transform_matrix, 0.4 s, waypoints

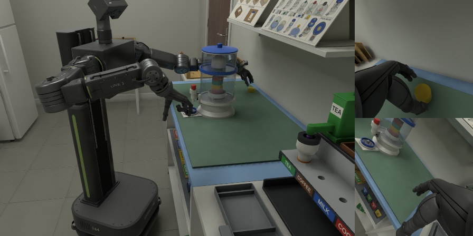R 502 -261 192, 0 0 -100, 67 74 0, 81, tips 13 -7 104, 20 86 105, 5 86 105, -9 34 55, -18 33 50. L 664 585 67, 45 -11 -88, -22 -98 1, 56, tips 13 -5 105, 20 -74 105, 5 -74 105, -8 -34 55, -18 -33 50. Base. Camera 814 -1079 603, -32 84 -43, 94 35 -1
right matrix: -0.740 0.672 0.000 0.502 0.672 0.740 0.004 -0.261 0.003 0.003 -1.000 0.192; gripper: 0.081; thumb: 0.013 -0.007 0.104; index: 0.020 0.086 0.105; middle: 0.005 0.086 0.105; ring: -0.009 0.034 0.055; little: -0.018 0.033 0.050
left matrix: 0.864 -0.217 0.454 0.664 -0.189 -0.976 -0.107 0.585 0.467 0.006 -0.884 0.067; gripper: 0.056; thumb: 0.013 -0.005 0.105; index: 0.020 -0.074 0.105; middle: 0.005 -0.074 0.105; ring: -0.008 -0.034 0.055; little: -0.018 -0.033 0.050
base: 0.000 0.000 0.000

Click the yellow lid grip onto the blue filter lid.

right matrix: -0.740 0.672 -0.001 0.501 0.672 0.740 0.005 -0.261 0.004 0.003 -1.000 0.192; gripper: 0.080; thumb: 0.013 -0.008 0.105; index: 0.020 0.085 0.105; little: -0.017 0.033 0.049
left matrix: 0.863 -0.209 0.460 0.678 -0.185 -0.978 -0.097 0.589 0.470 -0.001 -0.882 0.061; thumb: 0.013 -0.005 0.104; ring: -0.008 -0.034 0.056; little: -0.018 -0.033 0.049
